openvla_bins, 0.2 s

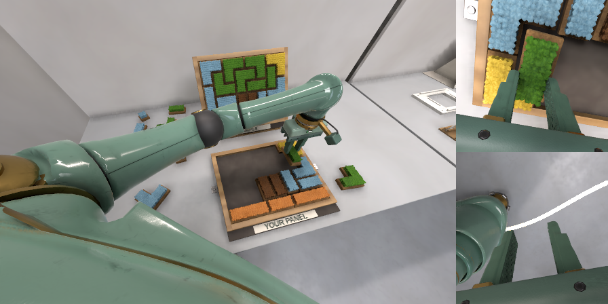R 490 304 204, 0 58 81, 89 37 -27, 36. L 221 -12 523, 0 60 80, -97 19 -14, 30. Base. Head 26 54. Camera 485, 0 -58 -81

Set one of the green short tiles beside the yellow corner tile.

128 128 128 128 128 128 83 128 128 128 128 129 128 47 128 128 128 128 128
